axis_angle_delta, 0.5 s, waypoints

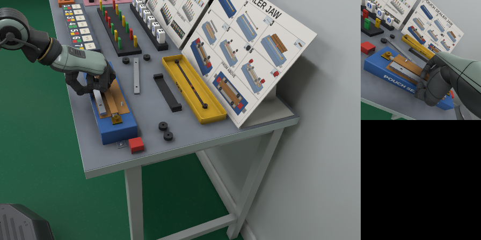R 543 -36 851, 15 -1 -99, 97 -22 14, 3, tips 22 39 129, 25 69 131, 8 54 75, -13 52 67. Base. Camera 375 -690 1361, 42 60 -68, 86 -51 7

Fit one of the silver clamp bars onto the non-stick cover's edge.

position: 0.1 0.0 -0.3; rotation: -0.04 -0.99 0.09 5.8; gripper: 0.3; thumb: 0.0 -0.1 0.0; index: 0.0 0.1 0.0; middle: 0.0 0.0 0.0; ring: 0.0 0.0 0.0
base: 0.0 0.0 0.0
